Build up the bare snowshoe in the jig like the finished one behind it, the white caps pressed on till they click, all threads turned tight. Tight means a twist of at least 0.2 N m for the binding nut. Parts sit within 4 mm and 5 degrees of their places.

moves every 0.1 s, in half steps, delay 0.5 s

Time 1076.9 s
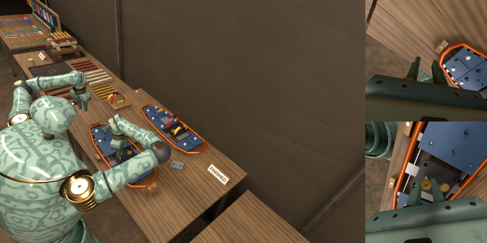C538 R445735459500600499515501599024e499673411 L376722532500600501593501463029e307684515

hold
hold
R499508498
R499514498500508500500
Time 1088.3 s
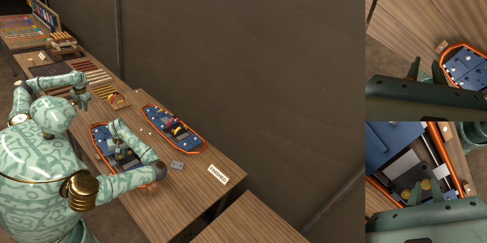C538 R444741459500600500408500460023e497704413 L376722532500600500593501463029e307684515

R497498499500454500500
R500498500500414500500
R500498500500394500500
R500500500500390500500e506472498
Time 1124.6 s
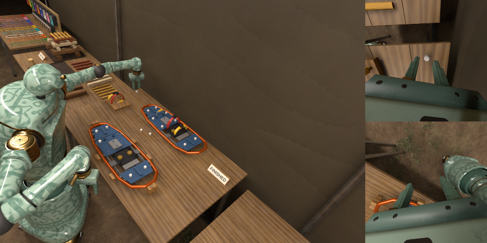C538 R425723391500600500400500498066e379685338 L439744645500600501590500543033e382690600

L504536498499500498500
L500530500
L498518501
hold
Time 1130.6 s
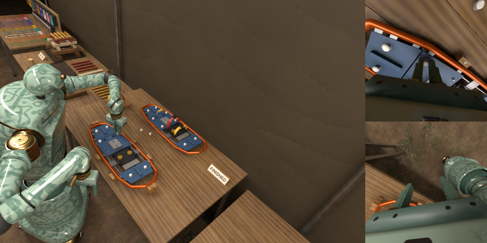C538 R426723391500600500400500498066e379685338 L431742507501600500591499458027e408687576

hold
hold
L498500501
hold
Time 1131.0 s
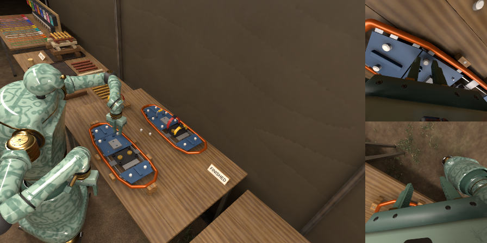C538 R426723391500600500400500498066e379685338 L431740507501600500591499458027e408686576

L498500501500500500473
hold
hold
L500498500
L500502500
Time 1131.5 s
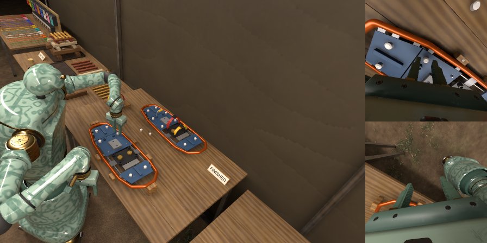C538 R426723391500600500400500498066e379685338 L431739507501600500591499458027e408685576

L500508500
L498514501
L498516501
L498520501
L498526501
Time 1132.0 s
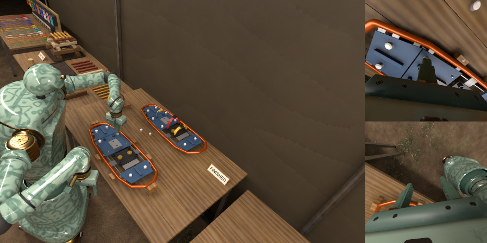C538 R426723391500600500400500498066e379685338 L431739507501600500591499458000e408685576

L498530501
hold
L498518501
L498500501
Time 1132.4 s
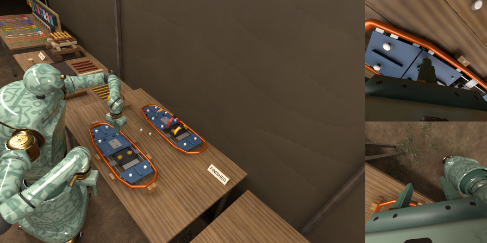C538 R425722391500600500400500498066e379685338 L431740507502600500591499458000e408686576

L498490501
L498488501
hold
hold
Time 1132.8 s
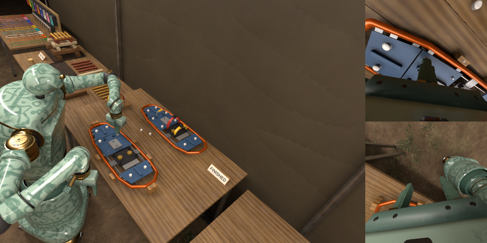C538 R425723391500600500400500498066e379685338 L431741507502600500591498458000e408686576

L500500500
hold
L498500501500500500527
hold
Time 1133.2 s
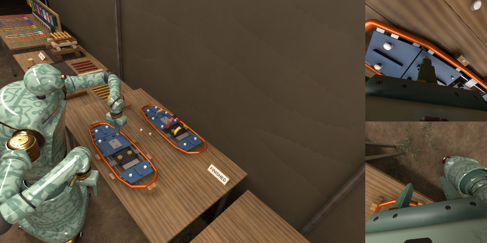C538 R425722391500600500400500498066e379685338 L431739507501600500591499458000e408685576

hold
hold
L500500500
L500512500
L499522498
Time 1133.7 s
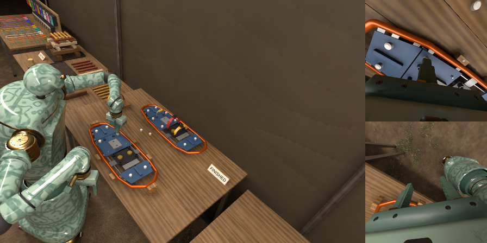C538 R426722391500600500400500498066e379685338 L431739507501600500591499458018e408685576

L497518499
hold
hold
hold
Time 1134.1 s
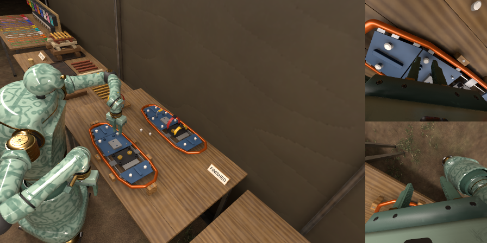C538 R426722391500600500400500498066e379685338 L431740507501600500591499458027e408685576

L500500500500500500473
hold
hold
hold
L498496501
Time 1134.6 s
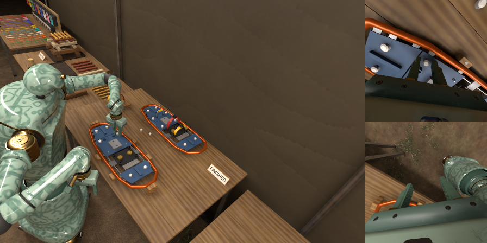C538 R426723391500600500400500498066e379685338 L431743507501600500591499458027e408687576

L498492501
L500490500
hold
hold
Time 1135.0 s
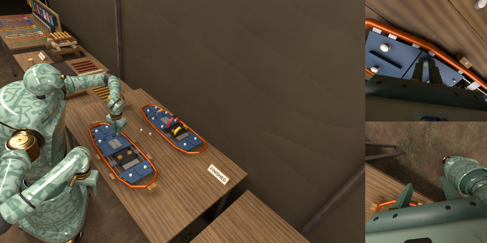C538 R426723391500600500400500498066e379685338 L431743507501600500591499458014e408687576

hold
L498494501500500500519
hold
hold
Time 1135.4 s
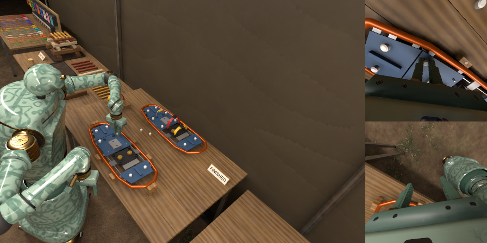C538 R426723391500600500400500498066e379685338 L431742507501600500591500458014e408687576

hold
L503492503
L509474507
L525468518
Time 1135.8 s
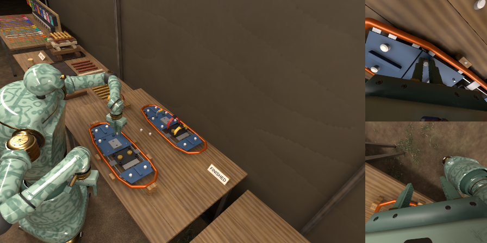C538 R426722391500600500400500498066e379685338 L431741507501600500591499458033e408686576

L549482534
L570502549
L582516557
L585522560
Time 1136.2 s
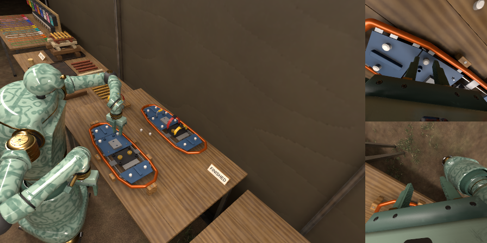C538 R426723391500600500400500498066e379685338 L432740507501600500591500458033e408684576

L588524561
L578524554
L560518542
L537510528
